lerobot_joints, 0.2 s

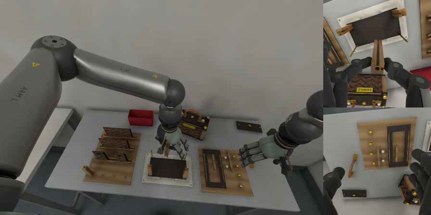R joints 117 69 -131 127 -72 -2 55, 393 -347 270, 1 1 -100, 0 100 1, 108, tips 0 -64 145, 23 62 147, 0 62 147, -23 62 147. L joints 96 11 -110 106 -70 1 74, 437 6 239, 0 0 -100, 35 94 0, 12, tips 0 16 144, 23 -78 145, 0 -13 146, -23 -78 145. Torso joints 929. Base. Camera 134 5 828, 66 6 -75, 9 -100 0
{"right_j1.pos": 117.4, "right_j2.pos": 68.7, "right_j3.pos": -130.8, "right_j4.pos": 127.5, "right_j5.pos": -71.6, "right_j6.pos": -1.7, "right_j7.pos": 55.1, "right_grip.pos": 85, "right_thumb_x.pos": 0.0, "right_thumb_y.pos": -63.7, "right_thumb_z.pos": 144.7, "right_index_x.pos": 23.0, "right_index_y.pos": 61.7, "right_index_z.pos": 146.6, "right_middle_x.pos": 0.0, "right_middle_y.pos": 61.7, "right_middle_z.pos": 146.6, "right_ring_x.pos": -23.0, "right_ring_y.pos": 61.7, "right_ring_z.pos": 146.6, "left_j1.pos": 96.5, "left_j2.pos": 10.8, "left_j3.pos": -110.3, "left_j4.pos": 105.9, "left_j5.pos": -70.0, "left_j6.pos": 0.7, "left_j7.pos": 73.5, "left_grip.pos": 9, "left_thumb_x.pos": 0.0, "left_thumb_y.pos": 15.8, "left_thumb_z.pos": 144.4, "left_index_x.pos": 23.0, "left_index_y.pos": -78.1, "left_index_z.pos": 145.3, "left_middle_x.pos": 0.0, "left_middle_y.pos": -13.4, "left_middle_z.pos": 146.3, "left_ring_x.pos": -23.0, "left_ring_y.pos": -78.2, "left_ring_z.pos": 144.5, "t1.pos": 928.9, "forward.pos": 0.0, "left.pos": 0.0, "turn_left.pos": 0.0}

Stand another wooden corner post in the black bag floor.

{"right_j1.pos": 117.5, "right_j2.pos": 68.8, "right_j3.pos": -130.8, "right_j4.pos": 127.5, "right_j5.pos": -71.8, "right_j6.pos": -1.6, "right_j7.pos": 55.1, "right_grip.pos": 86, "right_thumb_x.pos": 0.0, "right_thumb_y.pos": -63.8, "right_thumb_z.pos": 144.6, "right_index_x.pos": 23.0, "right_index_y.pos": 62.1, "right_index_z.pos": 146.5, "right_middle_x.pos": 0.0, "right_middle_y.pos": 62.1, "right_middle_z.pos": 146.5, "right_ring_x.pos": -23.0, "right_ring_y.pos": 62.1, "right_ring_z.pos": 146.5, "left_j1.pos": 96.5, "left_j2.pos": 3.7, "left_j3.pos": -110.0, "left_j4.pos": 98.0, "left_j5.pos": -69.9, "left_j6.pos": 3.5, "left_j7.pos": 82.3, "left_grip.pos": 0, "left_thumb_x.pos": 0.0, "left_thumb_y.pos": -3.9, "left_thumb_z.pos": 135.0, "left_index_x.pos": 23.0, "left_index_y.pos": -77.7, "left_index_z.pos": 145.5, "left_middle_x.pos": 0.0, "left_middle_y.pos": 17.0, "left_middle_z.pos": 130.0, "left_ring_x.pos": -23.0, "left_ring_y.pos": -78.2, "left_ring_z.pos": 144.4, "t1.pos": 927.4, "forward.pos": 0.1, "left.pos": 0.2, "turn_left.pos": 0.0}
